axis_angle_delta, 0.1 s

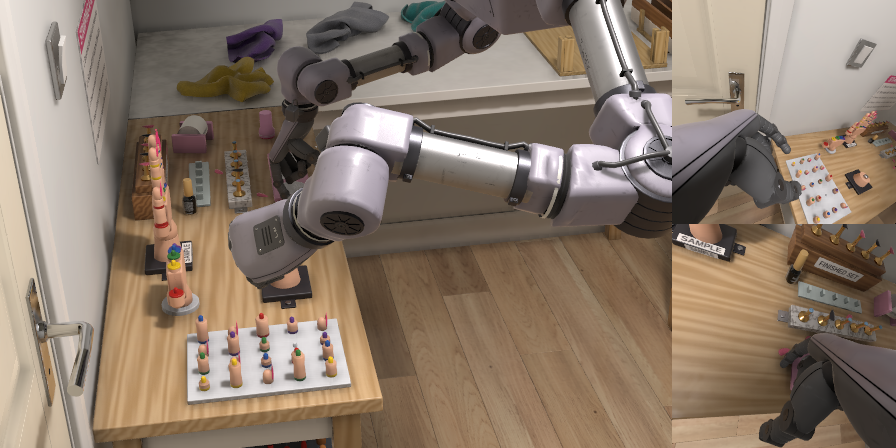R 226 -361 37, -38 32 -87, 66 -56 -50, 52, tips 15 1 124, 25 92 126, 5 43 75, -11 40 66, -27 38 60. L 441 312 310, -29 -67 -69, -96 25 16, 24, tips 15 -20 125, 23 -73 125, 5 -43 74, -11 -40 66, -27 -38 59. Base. Camera 675 1431 949, -24 -85 -47, -96 29 -5

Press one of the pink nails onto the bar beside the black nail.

right position: -0.2 0.1 1.3; thumb: 0.0 0.0 0.0; index: 0.0 0.1 0.0; middle: 0.0 0.1 0.0; ring: 0.0 0.0 0.0; little: 0.0 0.0 0.0
left position: 0.0 0.0 0.0; gripper: 2.3; thumb: 0.0 0.0 0.0; index: 0.0 0.0 0.0; middle: 0.0 0.0 -0.1; ring: 0.0 0.0 0.0; little: 0.0 0.0 0.0
base: 0.0 0.0 0.0
